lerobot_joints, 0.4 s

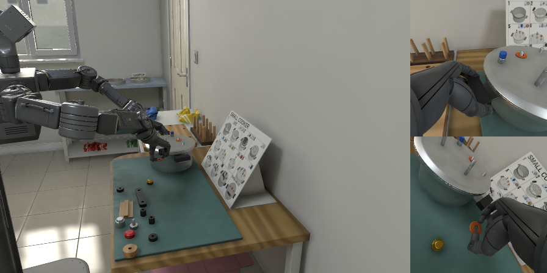R joints 94 64 -110 113 58 -44 46, 522 -235 110, -1 0 -100, 95 32 0, 12, tips 14 22 91, 15 55 92, 5 38 54, -8 35 48, -18 34 44. L joints 90 35 -118 89 44 -15 108, 610 53 90, 0 -64 -77, -100 -1 1, 61, tips 13 -10 105, 18 -83 105, 3 -83 106, -11 -79 102, -23 -79 90. Torso joints 712. Base. Camera 184 -1386 624, 40 86 -33, 91 -42 0
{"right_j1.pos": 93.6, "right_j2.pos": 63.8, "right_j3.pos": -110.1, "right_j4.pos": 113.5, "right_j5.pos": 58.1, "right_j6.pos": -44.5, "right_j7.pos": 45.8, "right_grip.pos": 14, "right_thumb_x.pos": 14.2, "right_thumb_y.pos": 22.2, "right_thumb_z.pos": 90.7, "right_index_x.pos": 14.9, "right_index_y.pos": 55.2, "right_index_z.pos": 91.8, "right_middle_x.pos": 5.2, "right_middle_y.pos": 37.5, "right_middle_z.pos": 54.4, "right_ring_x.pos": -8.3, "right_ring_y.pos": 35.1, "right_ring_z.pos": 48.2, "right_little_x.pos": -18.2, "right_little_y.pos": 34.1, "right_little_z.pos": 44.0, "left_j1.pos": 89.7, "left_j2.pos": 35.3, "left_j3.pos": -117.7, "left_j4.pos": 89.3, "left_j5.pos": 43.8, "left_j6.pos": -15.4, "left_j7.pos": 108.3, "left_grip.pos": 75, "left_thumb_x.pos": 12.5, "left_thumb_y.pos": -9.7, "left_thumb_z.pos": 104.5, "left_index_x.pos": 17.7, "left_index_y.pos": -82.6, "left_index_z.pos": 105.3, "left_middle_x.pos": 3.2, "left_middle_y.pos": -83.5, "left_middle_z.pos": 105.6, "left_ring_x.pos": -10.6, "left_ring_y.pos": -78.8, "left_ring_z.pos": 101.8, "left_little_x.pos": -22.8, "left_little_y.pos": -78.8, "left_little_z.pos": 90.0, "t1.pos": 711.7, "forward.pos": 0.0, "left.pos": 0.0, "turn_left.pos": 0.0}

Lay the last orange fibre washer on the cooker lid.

{"right_j1.pos": 94.1, "right_j2.pos": 46.0, "right_j3.pos": -106.0, "right_j4.pos": 93.4, "right_j5.pos": 71.9, "right_j6.pos": -43.4, "right_j7.pos": 33.9, "right_grip.pos": 0, "right_thumb_x.pos": 14.1, "right_thumb_y.pos": 25.2, "right_thumb_z.pos": 89.2, "right_index_x.pos": 15.6, "right_index_y.pos": 50.8, "right_index_z.pos": 90.2, "right_middle_x.pos": 5.2, "right_middle_y.pos": 37.6, "right_middle_z.pos": 54.3, "right_ring_x.pos": -8.3, "right_ring_y.pos": 35.2, "right_ring_z.pos": 48.0, "right_little_x.pos": -18.0, "right_little_y.pos": 34.1, "right_little_z.pos": 44.0, "left_j1.pos": 89.6, "left_j2.pos": 35.4, "left_j3.pos": -117.6, "left_j4.pos": 89.5, "left_j5.pos": 43.7, "left_j6.pos": -15.5, "left_j7.pos": 108.4, "left_grip.pos": 56, "left_thumb_x.pos": 13.5, "left_thumb_y.pos": -20.9, "left_thumb_z.pos": 103.1, "left_index_x.pos": 17.1, "left_index_y.pos": -74.4, "left_index_z.pos": 106.5, "left_middle_x.pos": 3.2, "left_middle_y.pos": -81.8, "left_middle_z.pos": 105.3, "left_ring_x.pos": -10.5, "left_ring_y.pos": -77.3, "left_ring_z.pos": 102.1, "left_little_x.pos": -22.7, "left_little_y.pos": -78.9, "left_little_z.pos": 89.9, "t1.pos": 711.6, "forward.pos": 0.0, "left.pos": 0.1, "turn_left.pos": 0.0}
